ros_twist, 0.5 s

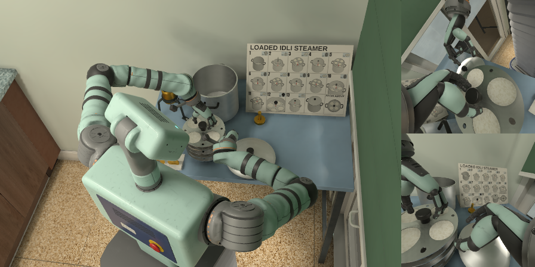R 432 87 160, 15 60 -79, 97 -22 2, 29, tips 13 11 104, 13 68 106, 5 37 62. L 455 196 164, -4 18 -98, -20 96 19, 44, tips 13 -11 105, 18 -68 106, 3 -68 105. Base. Camera -326 -490 1412, 46 42 -78, 55 -83 -12

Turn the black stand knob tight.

right_twist: {linear: {x: 0.000, y: -0.001, z: 0.000}, angular: {x: 0.00, y: 0.00, z: 0.00}}
right_gripper: {position: 0.029}
right_thumb: {thumb_x: 0.000, thumb_y: 0.000, thumb_z: 0.000}
right_index: {index_x: 0.000, index_y: 0.000, index_z: 0.000}
right_middle: {middle_x: 0.000, middle_y: 0.000, middle_z: 0.000}
left_twist: {linear: {x: 0.001, y: 0.001, z: -0.002}, angular: {x: 0.00, y: 0.00, z: 1.96}}
left_gripper: {position: 0.045}
left_thumb: {thumb_x: 0.000, thumb_y: 0.000, thumb_z: 0.000}
left_index: {index_x: 0.000, index_y: 0.000, index_z: 0.000}
left_middle: {middle_x: 0.000, middle_y: 0.000, middle_z: 0.000}
cmd_vel: {linear: {x: 0.000, y: 0.000}, angular: {z: 0.000}}
